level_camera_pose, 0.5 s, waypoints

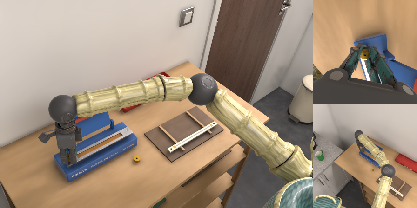R -219 947 720, -1 100 0, -15 -1 99, 22. Base. Camera 1054, 6 68 73, 100 -9 0
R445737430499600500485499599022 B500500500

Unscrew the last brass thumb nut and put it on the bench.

R446731430499600500487500599016
